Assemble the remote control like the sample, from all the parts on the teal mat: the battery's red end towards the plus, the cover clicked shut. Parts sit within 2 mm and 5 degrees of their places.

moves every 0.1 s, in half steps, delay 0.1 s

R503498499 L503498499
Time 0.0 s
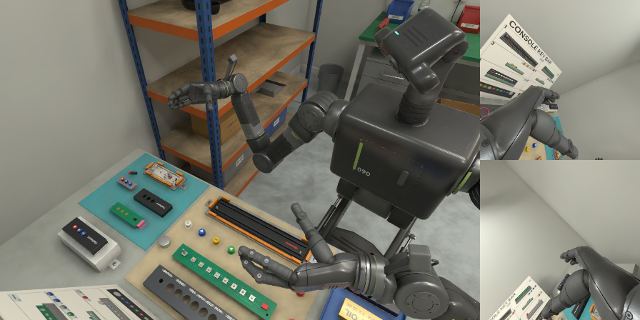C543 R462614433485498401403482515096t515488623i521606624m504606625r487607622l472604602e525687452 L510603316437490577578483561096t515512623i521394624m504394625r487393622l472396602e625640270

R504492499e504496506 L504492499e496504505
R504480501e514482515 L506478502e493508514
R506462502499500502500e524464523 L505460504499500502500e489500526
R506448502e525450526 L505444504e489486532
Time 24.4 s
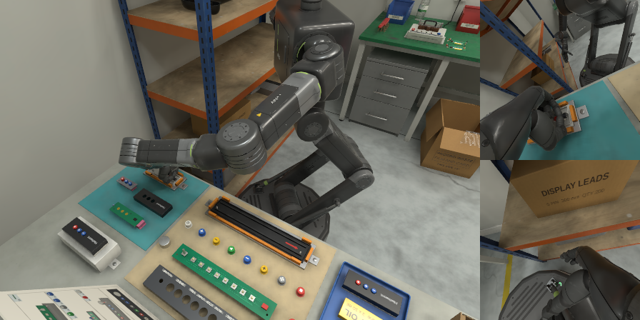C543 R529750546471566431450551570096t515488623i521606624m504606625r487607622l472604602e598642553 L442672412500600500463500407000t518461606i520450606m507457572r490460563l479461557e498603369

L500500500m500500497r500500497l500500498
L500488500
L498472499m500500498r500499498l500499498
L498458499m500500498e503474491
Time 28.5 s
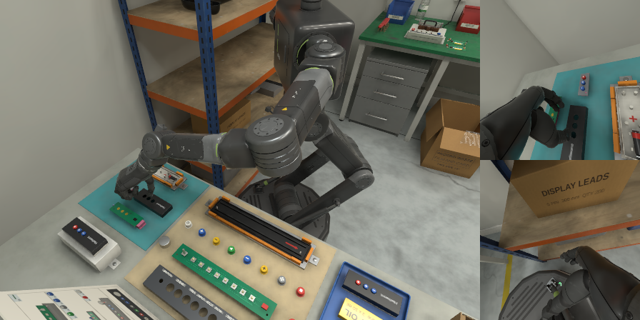C543 R529749546471566431450551570096t515488623i521606624m504606625r487607622l472604602e598642553 L422663387500600500599500512044t515482624i524424626m506424625r490460566l478461559e514590356

L473500474498424499500e457508527
L472502471498426499500
L471500469500428500500
L471498467500434500500
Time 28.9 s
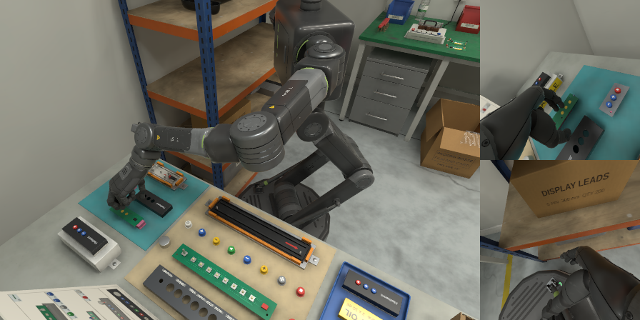C543 R528749546471566431450551570096t515488623i521606624m504606625r487607622l472604602e598642553 L417663381500600500578500563044t515482624i524424626m506424625r490460566l478461559e504592362

L475500470500444500500
L477500475498458499500
L486500486498476499500
hold
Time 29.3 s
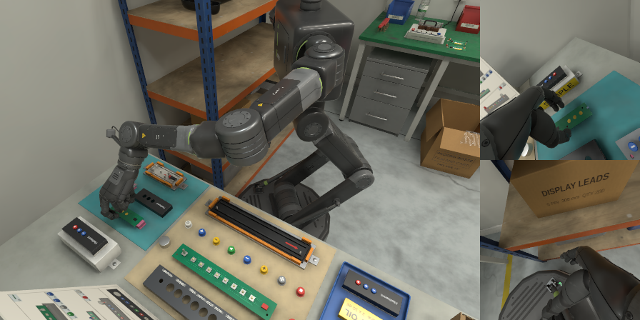C543 R528749546471566431450551570096t515488623i521606624m504606625r487607622l472604602e598642553 L413663376500600500557500582044t515482624i524424626m506424625r490460566l478461559e499594367

L498500499
hold
hold
L499510504
L500524506
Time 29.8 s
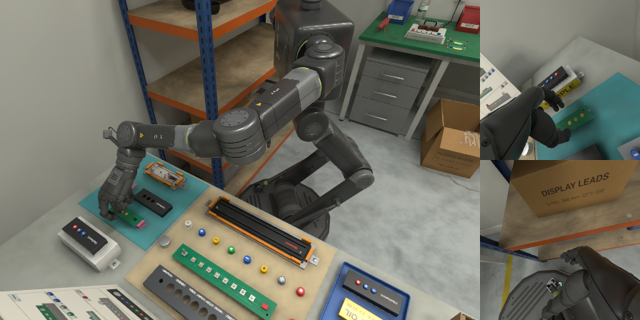C543 R529749546471566431450551570096t515488623i521606624m504606625r487607622l472604602e598642553 L413663376500600500556500583044t515482624i524424626m506424625r490460566l478461559e498594368

L500530506501502498500
L501528503e496506505
L500520500
L497514501
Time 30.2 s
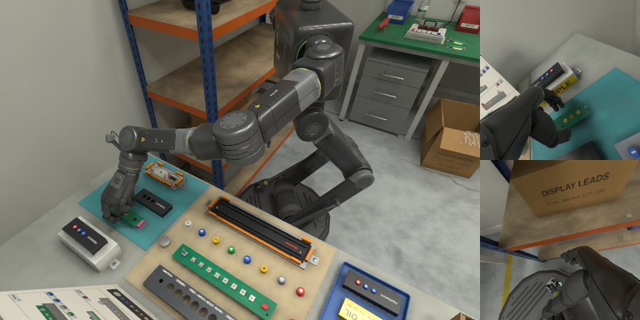C543 R528749546471566431450551570096t515488623i521606624m504606625r487607622l472604602e598642553 L413668377501600500556499583044t515482624i524424626m506424625r490460566l478461559e497596369

L497508501
hold
hold
Lt500499500i500502500m500501500
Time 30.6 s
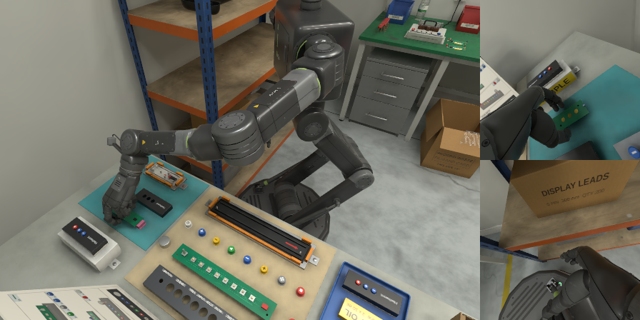C543 R528749546471566431450551570096t515488623i521606624m504606625r487607622l472604602e598642553 L413670377501600500556499583044t515482624i524424626m506424625r490460566l478461559e497596369

Lt500495500i500506500m500505500
hold
Lt500495500i500506500m500505500
Lt500496500i500507500m500505500
Lt500496500i500506500m500505500
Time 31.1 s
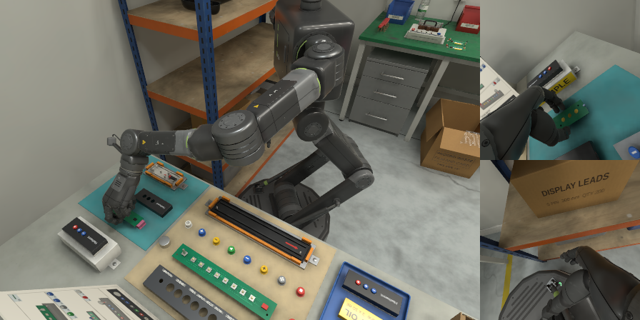C543 R528749546471566431450551570096t515488623i521606624m504606625r487607622l472604602e598642553 L413670377501600500556499583033t515477624i524431626m506429625r490460566l478461559e497596369

Lt500496500i500507499m500505500
Lt500501500i500501499m500505500
Lm500505500
Lt501495499i500503499m500501499
